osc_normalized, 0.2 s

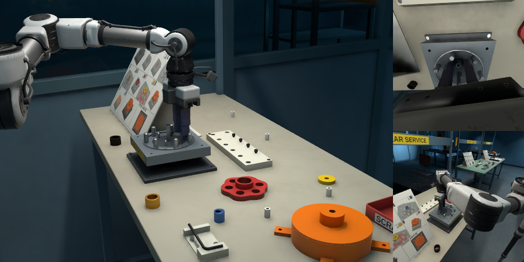R 669 125 91, -1 1 -100, 16 -99 -1, 26. Base. Camera 266 -966 490, 36 87 -33, 92 -39 -3

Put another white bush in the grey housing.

[0.007, 0.004, 0.152, 0.000, 0.000, 0.000, 0.51, 0.000, 0.000, 0.000]
